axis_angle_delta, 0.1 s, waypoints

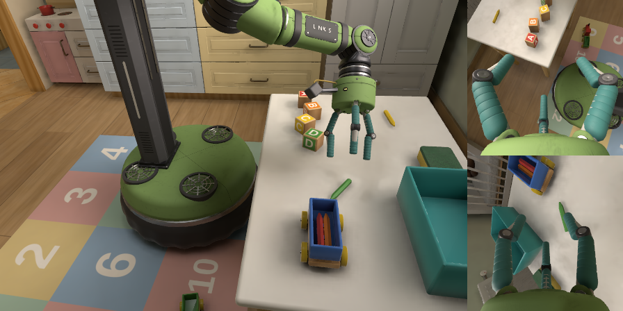R 525 -422 611, -3 -72 -70, -85 38 -36, 69. L 306 71 710, 34 -68 -64, -72 -63 28, 102. Camera 409 -967 1016, -17 77 -61, 98 17 -6

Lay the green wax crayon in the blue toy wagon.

right position: 0.0 0.0 -3.1; rotation: 0.53 -0.12 0.84 0.1
left position: 0.0 0.0 -3.2
